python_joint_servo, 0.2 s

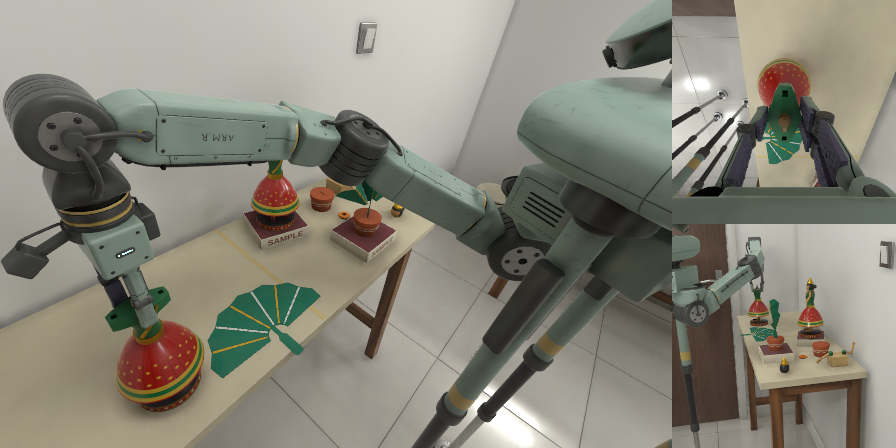R joints -53 113 -92 52 -70 103 -6, 330 627 1008, 0 0 -100, 92 39 0, 40. Torso joints 602. Base. Camera -19 547 1377, 68 -41 -60, -44 -89 11
arm.servo_j([-0.918, 1.979, -1.601, 0.916, -1.227, 1.795, -0.105])
arm.gripper.move(0.040)
torso.move(0.602)
base.move(0.000, 0.000, 0.000)

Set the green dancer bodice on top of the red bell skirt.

arm.gripper.move(0.051)
